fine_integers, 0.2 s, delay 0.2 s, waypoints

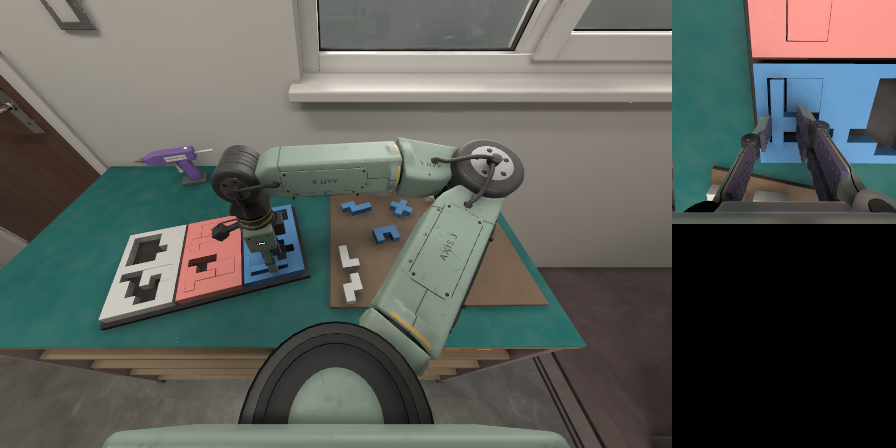R 512 154 53, -1 2 -100, 96 27 -1, 31. Base. Head 0 50. Camera 233 0 517, 64 0 -77, 0 -100 0
51163,15355,5324,-18821,-24895,-128,3148,0,0,0,6,8749

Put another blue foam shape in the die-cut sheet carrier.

51063,15354,5124,-18879,-24981,-60,5055,7,12,3,31,8734
